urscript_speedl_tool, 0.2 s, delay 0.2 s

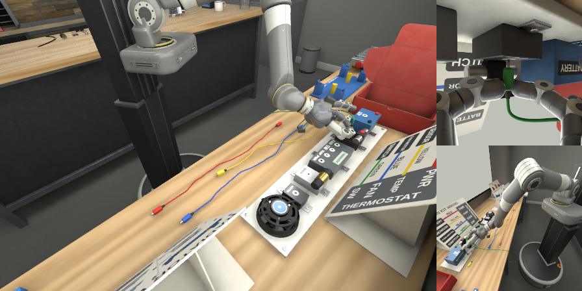R 451 463 583, 89 41 -19, 22 -4 97, 6, tips 0 -17 157, 30 94 176, 0 13 160, -30 94 176. Base. Camera 1356, -4 67 74, 100 5 0

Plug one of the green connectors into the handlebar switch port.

speedl(in_tool([0.006, -0.002, 0.002, 0.00, 0.00, 0.00]), a=5)
rq_move(255)
set_thumb([0.000, 0.000, 0.000])
set_index([0.000, 0.000, 0.000])
set_middle([0.000, 0.000, 0.000])
set_ring([0.000, 0.000, 0.000])
set_base([0.000, 0.000, 0.00])
